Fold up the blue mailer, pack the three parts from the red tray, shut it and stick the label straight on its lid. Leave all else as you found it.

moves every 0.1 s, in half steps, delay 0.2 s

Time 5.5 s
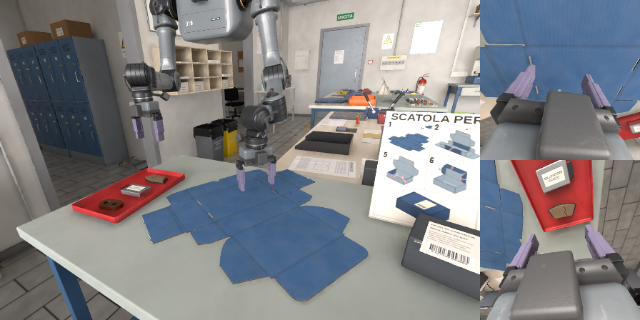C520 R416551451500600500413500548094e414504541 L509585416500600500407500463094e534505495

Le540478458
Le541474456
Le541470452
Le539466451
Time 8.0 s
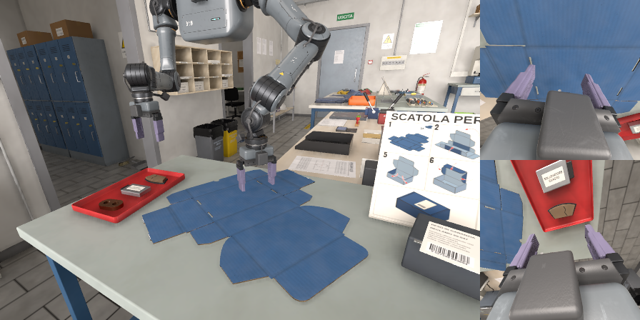C520 R416551451500600500412500548094e414504541 L510585416500600500407500463094e558477458

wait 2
R498500502 L496500501 B500500501
R495500505500502500500 L494500501 B501501503
R492500508 L489500502500502500500 B502502504
R490500510500502500500 L485500501 B502502506
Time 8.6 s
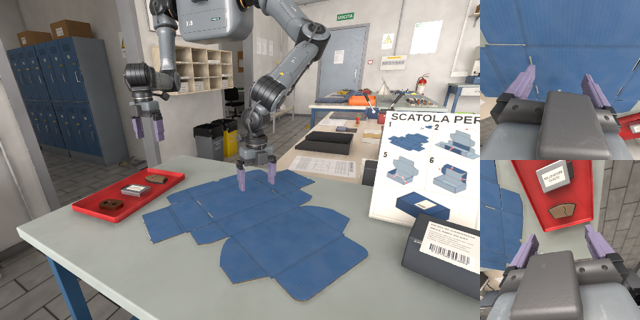C520 R416551451500600500412500548094e414504541 L509585416500600500407500463094e558478458

R487500513500504500500 L481500502500504500500 B502502508
R484500519500504500500 L478500505500504500500 B503503510
R481500520500504500500 L476500505500504500500 B504504512
R479500520500506500500 L472500504500506500500 B505504513
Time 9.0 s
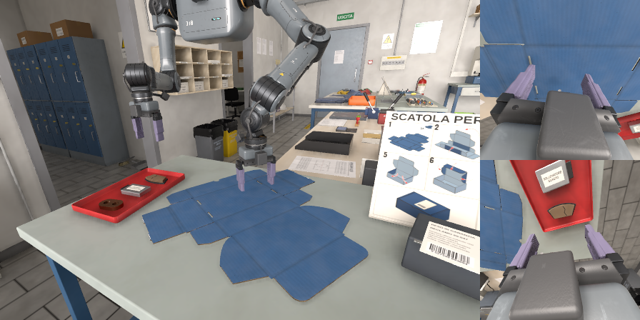C520 R415552451500600500413500549094e414505541 L509585416500600500407500463094e558478458

R474500525500506500500 L468500505500506500500 B505505514
R471500528500506500500 L464500506500506500500 B505505516
R473500531500508500500 L464500506500508500500e478502489 B505506517
R470500532500508500500 L460500505500508500500 B506506519
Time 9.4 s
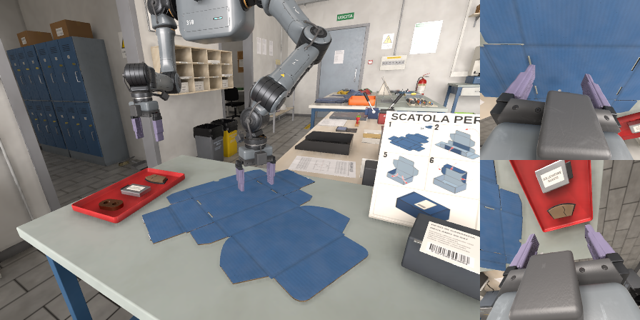C520 R415551451500600500413500549094e414506541 L509585416500600500407500463094e559480458

R468500532500508500500 L456500507500508500500 B507506520
R464500535500508500500 L455500509500508500500 B507507521
R463502539502508500500 L453500508500508500500 B507507521
R467502540502510500500 L455500509500510500500 B507507522
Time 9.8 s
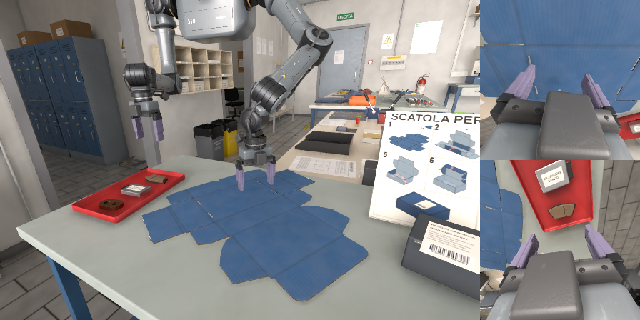C520 R415551451500600499413500549094e415507542 L509585416500600500407500463094e560481458

R463500539500510500500 L448500511500510500500 B508507523
R460500540500510500500 L448500511500510500500 B508508523
R460500540500510500500 L449500509500510500500 B508508523
R462500541500510500500 L449500509500510500500 B507508524
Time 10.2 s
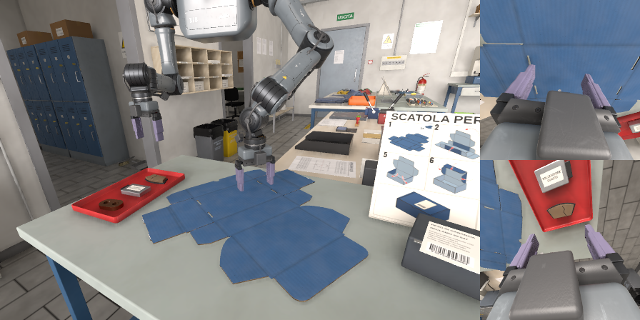C520 R415552452500600500413500549094e417508542 L508585416500600500407500463094e561483458

R460500542500510500500 L446500511500510500500 B507508524
R462500541500510500500 L448500511500510500500 B508508524
R463500539500510500500 L449500509500510500500 B508507523
R463500539502508500500 L449500507500508500500e466500488 B508507523
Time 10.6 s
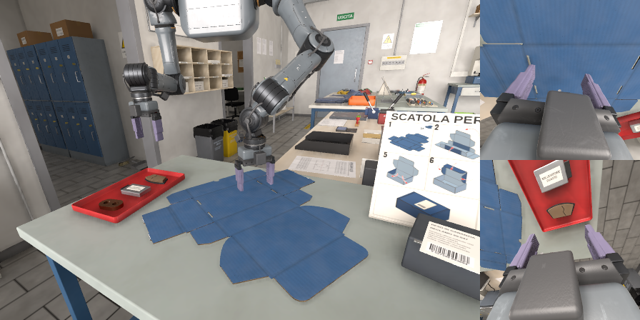C520 R415552452501600500413501549094e419508542 L508585416500600500407500464094e562485459

R462500541502508502500 L451500510500508500500 B507507523
R465500537500510502500 L455500509500510500500 B507507522
R465502537500510500500 L455500510500510500500 B507507521
R466500535500508500500 L455500509500508500500 B507507520
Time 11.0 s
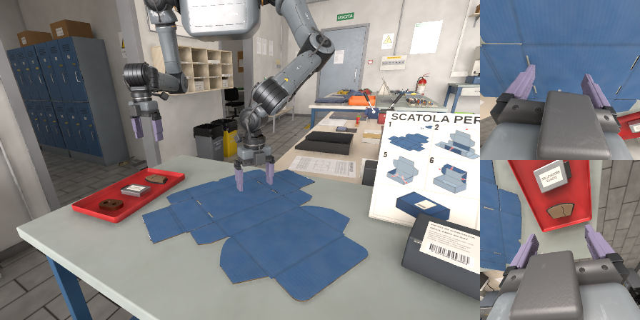C520 R415551452500600500413500549094e422506542 L508585416500600500407500463094e562486459

R468500532500508500500 L460500505500506500500 B506506519
R471500530500506500500 L462500506500506500500 B506506518
R473500529500506500500 L463500508500508500500 B506506517
R476500525500506500500 L468500507500506500500 B505505515
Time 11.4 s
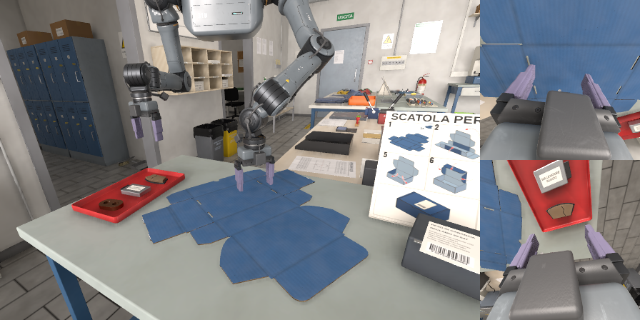C520 R415552452500600500413500550094e426505542 L508585416500600500407500463094e562487459

R478500524500506500500 L471498504500506500500 B504504513
R479500522500506500500 L472500506 B504504512
R482500517500504500500 L477500503500504500500 B504503511
R487500513500504500500 L483500502500504500500 B503503509
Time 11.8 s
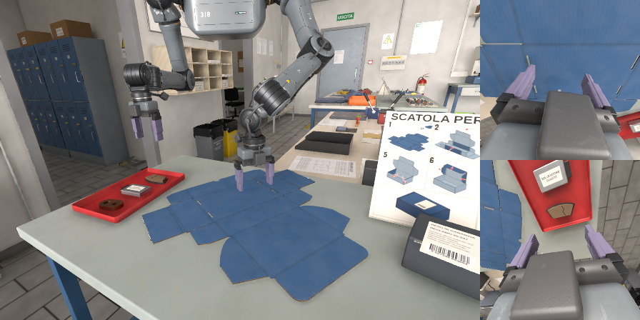C520 R414551452500600500413501550094e431503541 L508585416500600500407500464094e562487460

R487500512 L485500503 B502502507
R492500510502502502500 L489500506500502500500 B502502505
R494500507 L491500502 B501501504
R498500502500500500500
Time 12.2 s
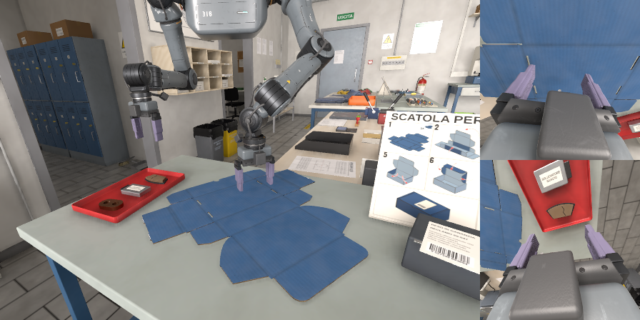C520 R415552452500600500413501550094e434502540 L508585416500600500407500463094e562488460

R500500502
hold
hold
R511506494500480500500 L500500500500498500500
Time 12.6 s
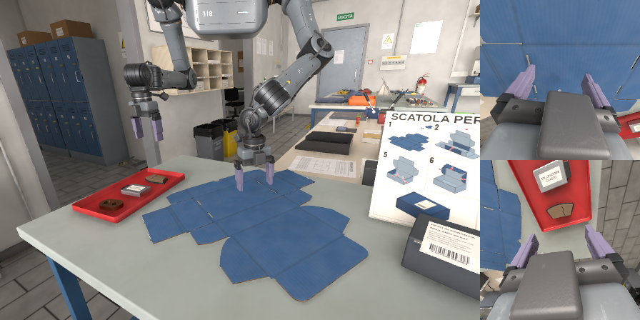C520 R415551452500600500413500549094e434502540 L508585416500600500407500463094e562488460

R524514491500458500495 L500502500
R531516490498450502500 L502502500500496500500
R529516490498450502493
R528518492500452500500 L500502500500498500500
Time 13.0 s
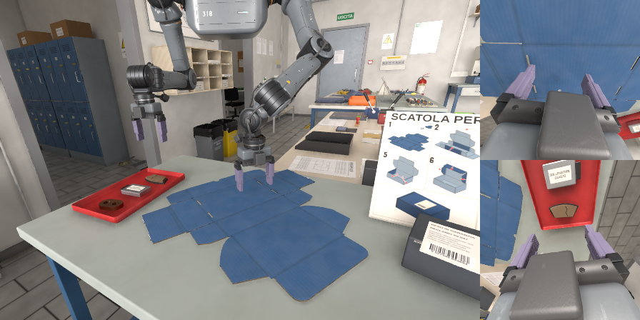C520 R418553451500600500405500531094e433502540 L508585416500600500407500462094e562488460

R529516488500452500500 L500502498500496500500
R529516488498452502500 L502502498500496500500
R528516492498452502496 L502502500500496500500
R528516492500452500500
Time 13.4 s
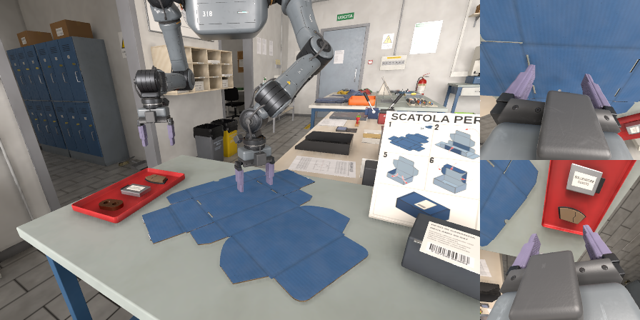C520 R425557448499600499400499493087e431503539 L508585416500600500409500459094e562488461

R529516490500450500497 L500500500500498500500
R529516488498450500500 L500502498500496500500
R529516490498452500500 L500502500500496500500
R531516490500452500500 L502502500500496500500
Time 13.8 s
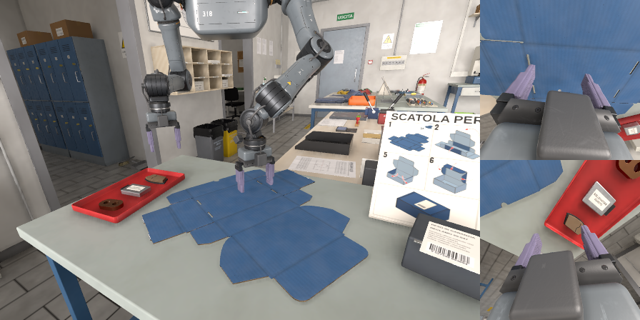C520 R431561446499600498410498456080e429503538 L508586416500600500409500457094e562488461

R529516490500452502496
R529516490498452502500 L502502500500498500500
R529516490498452500500 L500502500500496500500
R529516490500452500500 L502502500500496500500
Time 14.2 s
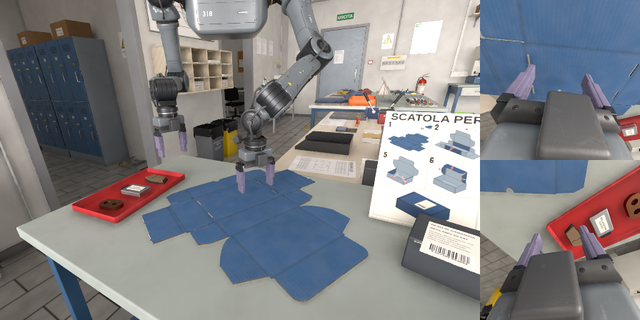C520 R437564444499600497432497427076e426504534 L509586416500600500411500455094e562488461

R529514488500452500495 L502502500500496500500
R529516490498452500500 L502502500
R529516490498452500500 L500502500500496500500
R528516492500452502500 L500502500
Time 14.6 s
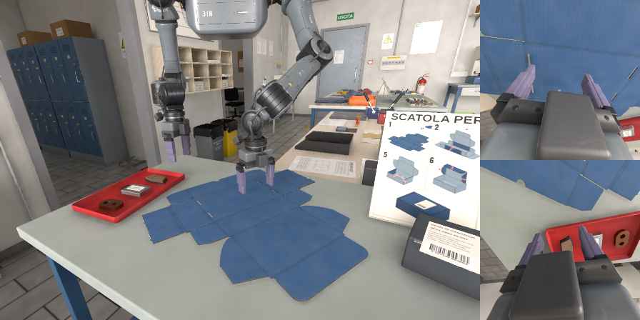C520 R444568442500600496464496407071e423506530 L509586416500600500412500452094e562489462

R531516490500450502496 L502502500500496500500
R529516490500450500500
R529516490498452500497 L500502500500498500500
R529516490498452500500 L500502498500496500500
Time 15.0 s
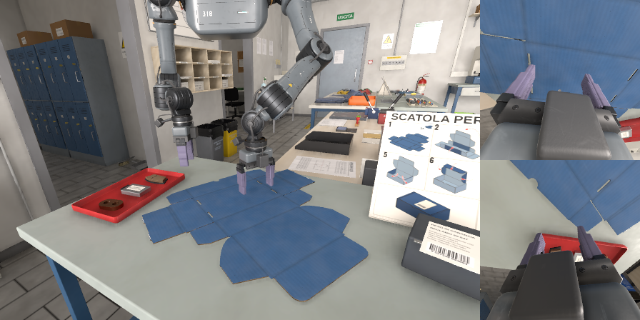C520 R450572440501600495501495400067e420507524 L509587416500600500413500450094e562489462

R526516492500452500500 L500502500500496500500
R531516490500452500500 L502500500500496500500
R529520490500456500500 L502502500
R518546494498472500500 L500510498
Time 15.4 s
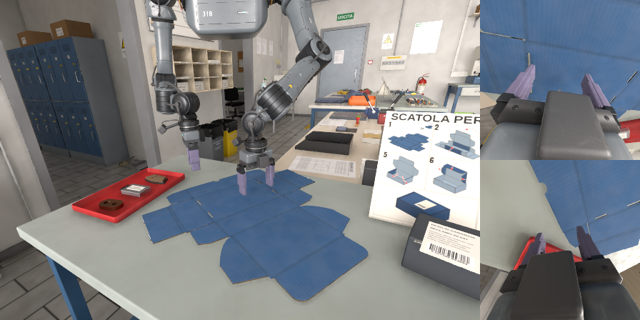C520 R457575438502600495538495408064e417507516 L509587416500600500415500448094e562489462

R506572499500490500497 L500518500
R496564501500500500497 L498522502
R498540500498502500497 L500520500
R500520500 L500514500
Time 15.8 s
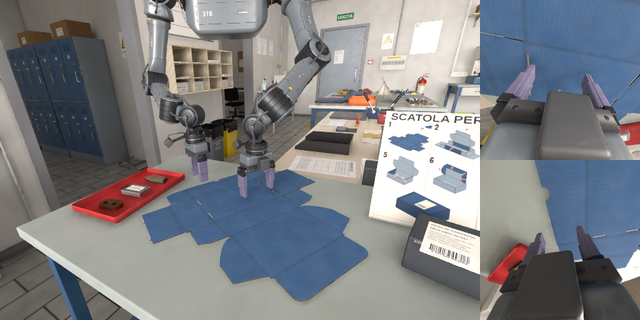C520 R460587437502600496554495416064e410506506 L509590416500600500415500447094e561489462

L498510500
L500510500
L502510500
L500510500
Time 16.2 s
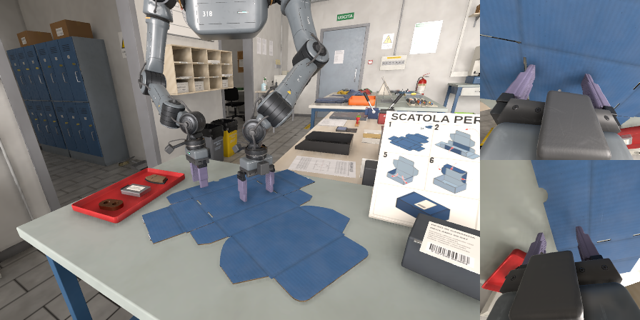C520 R460590436503600495553494415061e408505503 L509593416500600500415500447094e559490463

L502512500
L502514500
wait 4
R499514494 L502516500
R503526486 L502518500
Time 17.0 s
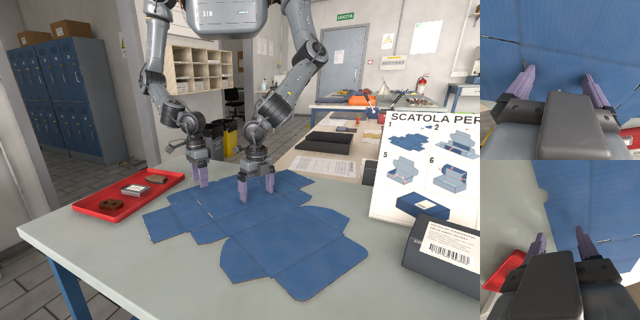C520 R460590436503600495553494415061e407505503 L509594416500600500415500447094e559490463

R506520481
R511506478
R514504474
R513504476498500498500
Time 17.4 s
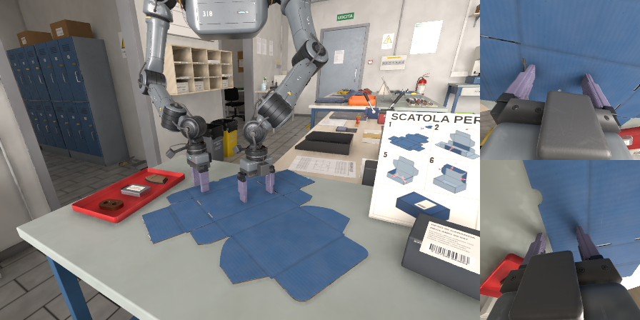C520 R461594435502600496553495416062e409505500 L509594416500600500415500447094e559490463

R510504482
L501518506
R509500488495502497500
R509498488491502494500
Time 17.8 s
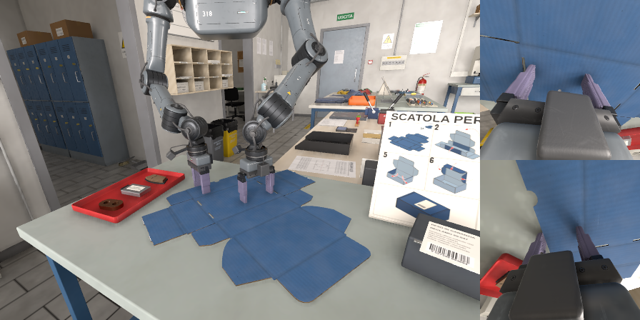C520 R462594432502600497554496416062e411505497 L509594415500600500415500447094e559490462

R508494490486502491500
R508490490480500487500
R508486490477500485500
R508484492477502485500
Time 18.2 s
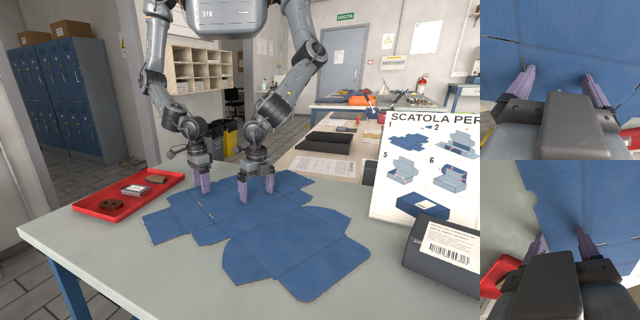C520 R462594432504600493553492416063e409505498 L509594415500600500415500447094e559490462

R508482493477502485500
R507482495477500485500
R507482495481500485500
R507480495486500489500
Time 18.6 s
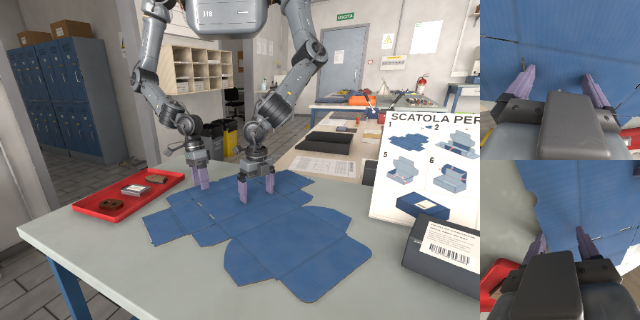C520 R462591431513597479552475418062e399503503 L509594415500600500415500447094e559490462

R510476494492502492500
R510474490
R513472487500500500500
R509476488505500503500
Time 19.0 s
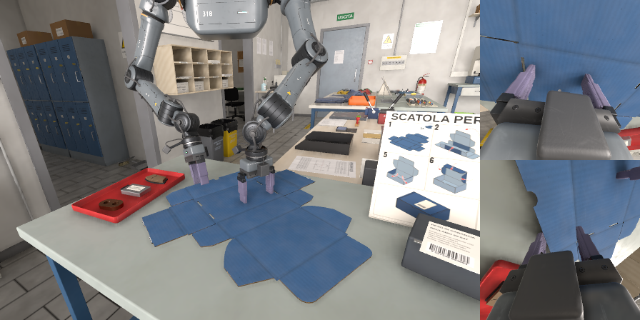C520 R462588431519593470550464421062e393501506 L509594415500600500415500447094e559490462

R509476486515500507500
R513478478522500513495
R516480473523500515500
R516484473523500515483
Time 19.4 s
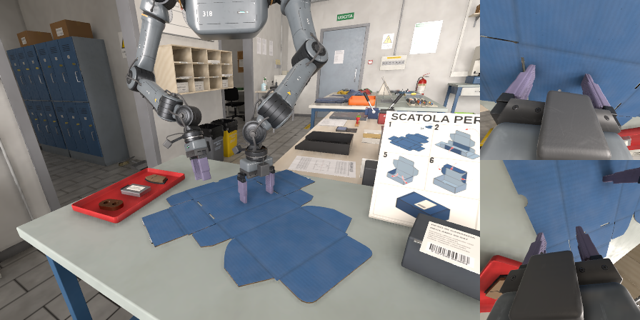C520 R465582428517595474551469420061e397502503 L509594415500600500415500447094e558490462

R519490471521500515500
R521496470518500512496
R522502464511500506500
R526508459
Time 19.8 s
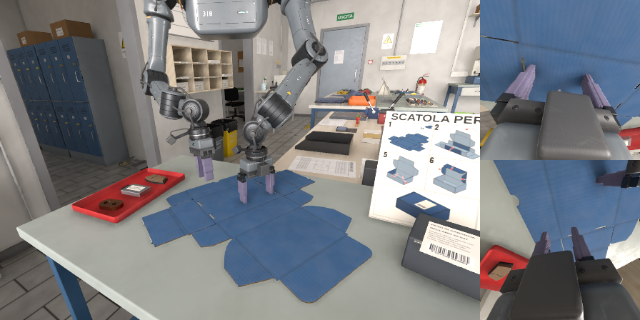C520 R469579421506599490553488416044e415505494 L509594415500600500415500447094e558490462

R527522459502500500500
R525536462
R516546473
R507548485
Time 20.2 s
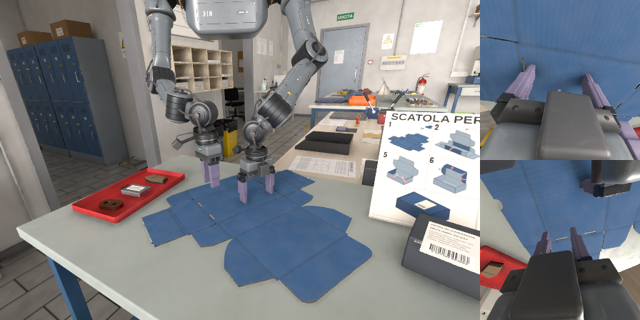C520 R475581412503600496553494416040e424503482 L509594415500600500415500447094e558490462

R503534497
R499510504
R493476513
R484450525500500500496e482520545
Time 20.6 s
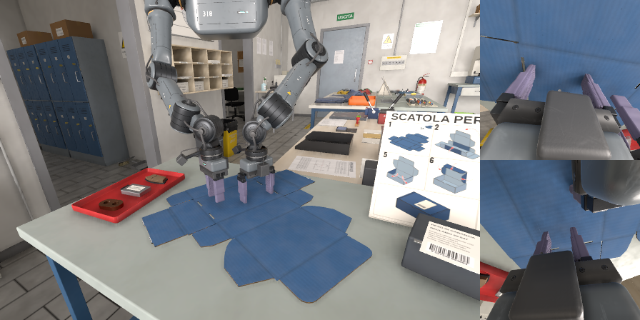C520 R477590407503600496553495416040e427499474 L509594415500600500415500447094e558490462

R470456543e476524562
R463478555
R473492539
hold
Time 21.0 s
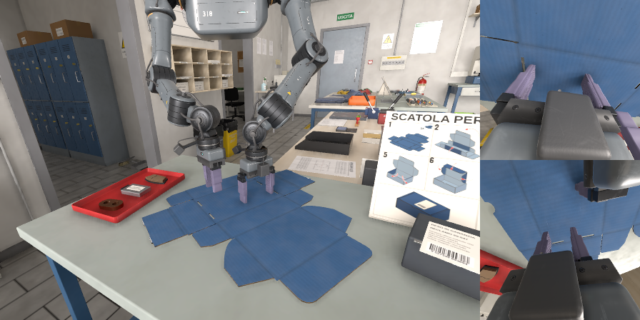C520 R474582412504600495553494416038e424503482 L509594415500600500415500447094e558490462

hold
R499502504
hold
hold
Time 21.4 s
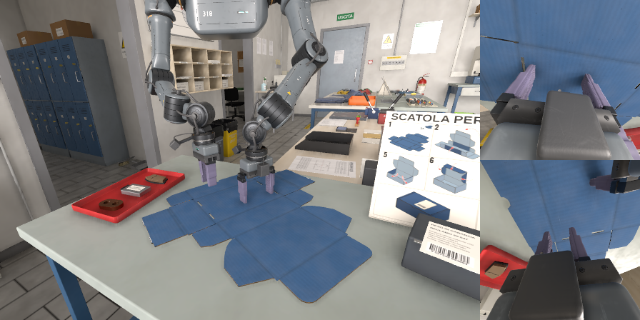C520 R471581417503600495553494416036e421504487 L509594415500600500415500447094e558490462

hold
hold
hold
R499502504
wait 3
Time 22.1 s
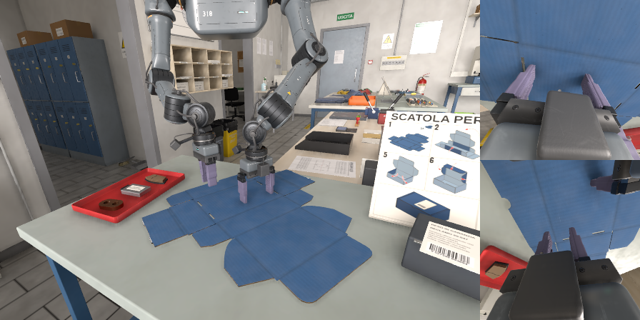C520 R471581417503600495553494416036e421504488 L509594415500600500415500447094e558490462

R476516536500500502513
R452532567500498502526
R443540584500496500500
R450538571
R473540539
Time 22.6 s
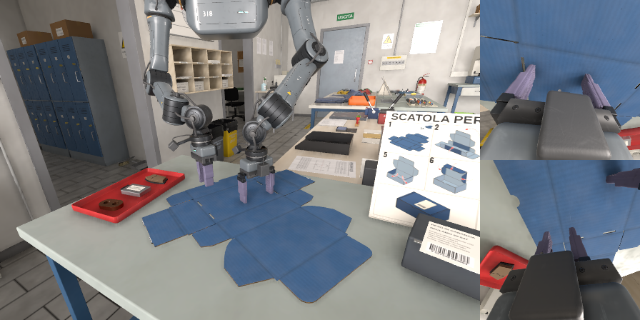C520 R466585424502600495554495416036e415505493 L509594415500600500415500447094e558490462

R497540503
R512524482
R512510482
R515506479
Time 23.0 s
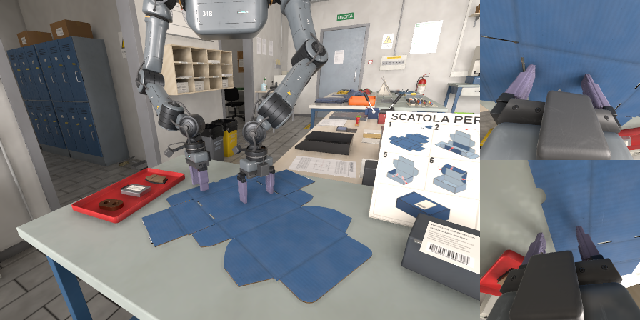C520 R460593433503600495555494417062e407504497 L509594415500600500415500447094e558490462

R515506477
R512506484
R512504484
R512502484493500494500
